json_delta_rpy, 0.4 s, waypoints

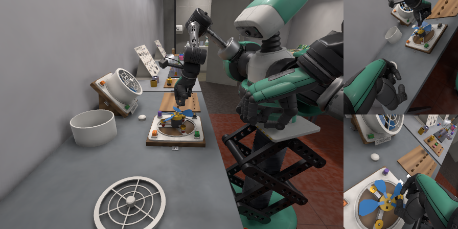R 423 6 956, 5 17 -98, 12 -98 -16, 4, tips 18 33 107, 18 61 107, 6 43 73, -10 40 64, -21 39 58. L 306 359 1047, 0 0 -100, -81 58 0, 4, tips 17 -33 106, 18 -60 108, 7 -43 74, -10 -40 66, -21 -39 60. Camera 523 656 1237, -9 -90 -43, -99 11 -1

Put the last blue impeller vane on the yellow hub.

{"right": {"position": {"x": 18.4, "y": -78.0, "z": -1.9}, "rotation": {"roll": -1.8, "pitch": 0.3, "yaw": 28.3}, "thumb": {"thumb_x": 0.2, "thumb_y": 0.2, "thumb_z": 0.0}, "index": {"index_x": -0.2, "index_y": -0.5, "index_z": 0.7}, "middle": {"middle_x": 0.2, "middle_y": 0.1, "middle_z": 1.1}, "ring": {"ring_x": 0.0, "ring_y": 0.0, "ring_z": 1.5}, "little": {"little_x": 0.5, "little_y": 0.3, "little_z": 1.4}}, "left": {"position": {"x": 0.2, "y": -1.2, "z": 0.2}, "rotation": {"roll": 0.1, "pitch": 0.1, "yaw": 0.0}, "thumb": {"thumb_x": 0.0, "thumb_y": -0.1, "thumb_z": 0.0}, "index": {"index_x": -0.2, "index_y": 0.2, "index_z": -0.1}, "middle": {"middle_x": 0.0, "middle_y": -0.1, "middle_z": 0.2}, "ring": {"ring_x": -0.1, "ring_y": -0.2, "ring_z": -0.4}, "little": {"little_x": -0.5, "little_y": 0.1, "little_z": -0.7}}}
